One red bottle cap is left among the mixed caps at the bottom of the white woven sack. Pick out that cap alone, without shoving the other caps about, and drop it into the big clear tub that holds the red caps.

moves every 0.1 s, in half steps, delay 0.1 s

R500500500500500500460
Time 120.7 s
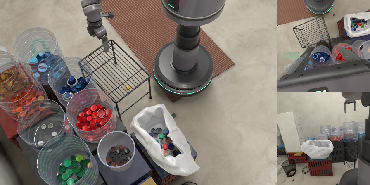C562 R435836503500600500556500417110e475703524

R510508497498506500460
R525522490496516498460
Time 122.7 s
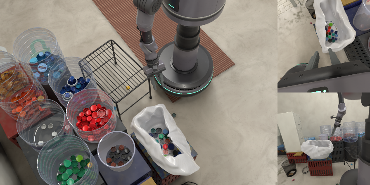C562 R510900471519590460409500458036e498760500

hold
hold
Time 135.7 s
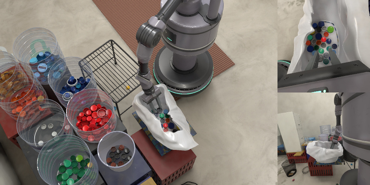C562 R507954461528591469425500434036e498814495

R511554483
R514560479500500502500
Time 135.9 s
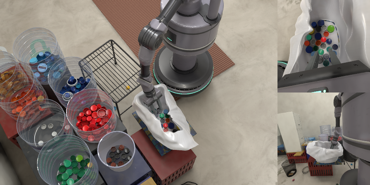C562 R509960459528591469425501434036e500820495

R516558475
R521544470
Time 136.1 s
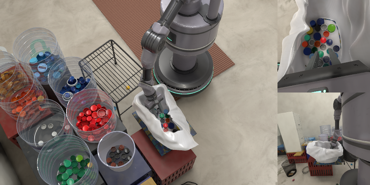C562 R511966457527591470425500434036e504827496

R525530464500500502500
R525518462
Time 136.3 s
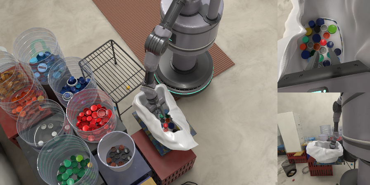C562 R514970453527591470425500434036e508832495

R525510464
R520506472
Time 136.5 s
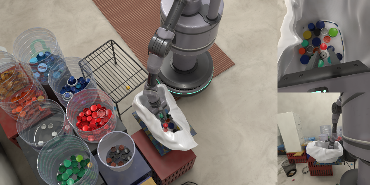C562 R516971449527592470425500434036e512834494

R514506481
R505508488
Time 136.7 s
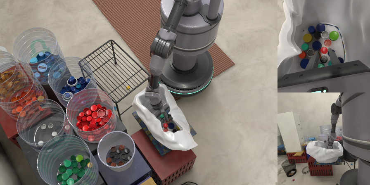C562 R518972447527592470425500434036e514835494

R502510496
R500510500
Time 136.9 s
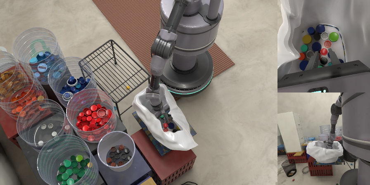C562 R518973446527591470425500434036e514837495

R500510500
hold
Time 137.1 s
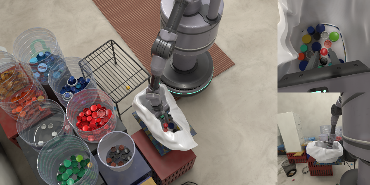C562 R518974446527591470425500434036e515838496

R500504500
hold
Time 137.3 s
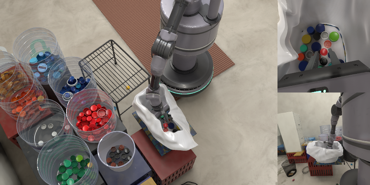C562 R518974446527591469425500434036e515838496

hold
hold
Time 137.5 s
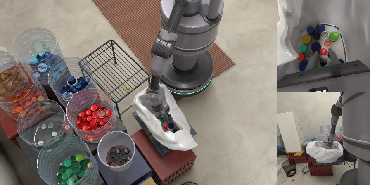C562 R518974446527591469425500434036e515838496

hold
hold
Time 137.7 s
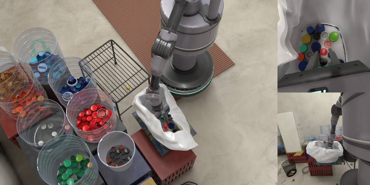C562 R518974446527591469425500434036e515838496

hold
hold
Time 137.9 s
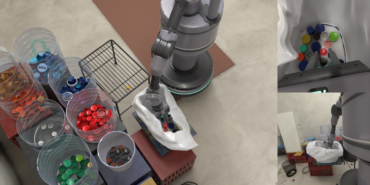C562 R518974446527591469425500434036e515838496

hold
hold
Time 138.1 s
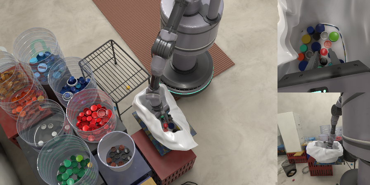C562 R518974446527591469425500434036e515838496

hold
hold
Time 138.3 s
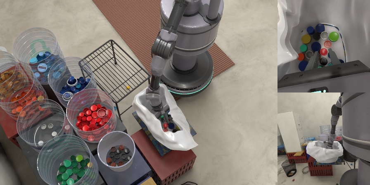C562 R518974446527591469425500434036e515838496

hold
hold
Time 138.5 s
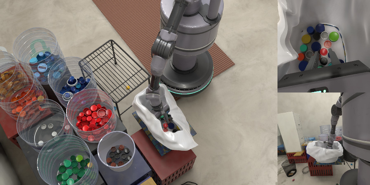C562 R518974446527591469425500434036e515838496

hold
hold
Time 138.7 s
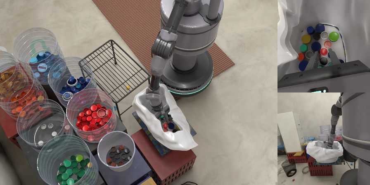C562 R518974446527591469425500434036e515838496

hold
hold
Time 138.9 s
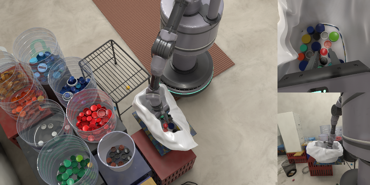C562 R518974446527591469425500434036e515838496

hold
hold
